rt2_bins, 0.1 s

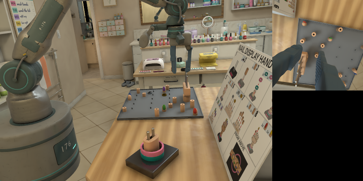R 587 232 1060, -3 0 -100, -100 -3 3, 36. Camera 688 -659 1291, -29 90 -33, 96 27 -10

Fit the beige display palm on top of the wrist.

0 132 146 126 127 127 133 154
